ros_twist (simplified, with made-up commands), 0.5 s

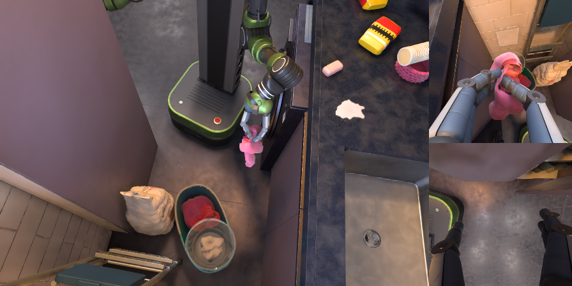R 338 -498 680, 14 -5 -99, 40 -91 11, 126, tips 0 -75 146, 12 74 147, -12 74 147. L 503 440 1009, 62 27 -73, 18 -96 -20, 0, tips 0 7 146, 12 -6 148, -12 -6 147. Camera 948 514 1920, -36 -18 -92, -49 87 2

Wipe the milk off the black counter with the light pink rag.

right_twist: {linear: {x: 0.000, y: 0.000, z: 0.000}, angular: {x: 0.00, y: 0.00, z: 0.00}}
right_gripper: {position: 0.126}
right_thumb: {thumb_x: 0.000, thumb_y: 0.000, thumb_z: 0.000}
right_index: {index_x: 0.000, index_y: 0.000, index_z: 0.000}
right_middle: {middle_x: 0.000, middle_y: 0.000, middle_z: 0.000}
left_twist: {linear: {x: -0.087, y: 0.106, z: 0.084}, angular: {x: -0.26, y: -0.08, z: 0.66}}
left_gripper: {position: 0.000}
left_thumb: {thumb_x: 0.000, thumb_y: 0.000, thumb_z: 0.000}
left_index: {index_x: 0.000, index_y: 0.000, index_z: 0.000}
left_middle: {middle_x: 0.000, middle_y: 0.000, middle_z: 0.000}
